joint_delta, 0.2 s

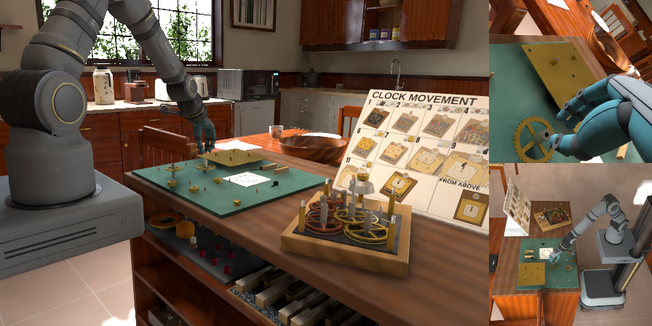R joints -27 27 -6 112 -8 2 12, 518 187 84, 4 1 -100, 95 30 4, 15, tips 13 25 105, 20 53 106, 6 53 105. Torso joints 590. Base. Camera -98 -657 323, 65 71 -26, 74 -67 1

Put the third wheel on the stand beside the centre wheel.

R501502501500500498500501t500500499i500500500m500500500 B500500500
